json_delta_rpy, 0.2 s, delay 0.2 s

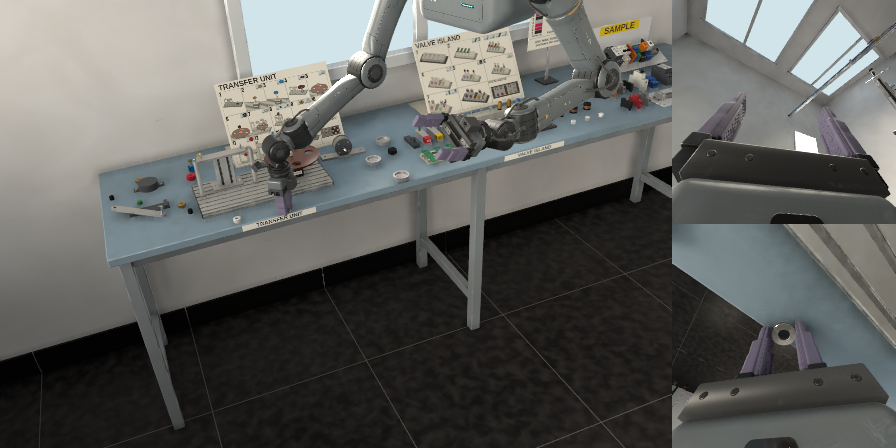R 514 -283 833, 0 -1 -100, -82 -58 1, 31. L 423 290 1241, 96 -6 28, 18 90 -40, 94. Base. Camera 1285 1256 1871, -44 -71 -55, -82 57 -9

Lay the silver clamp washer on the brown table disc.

{"right": {"position": {"x": 12.1, "y": 4.8, "z": 37.0}, "rotation": {"roll": 1.8, "pitch": 0.5, "yaw": -1.3}, "grip": 0.00}}
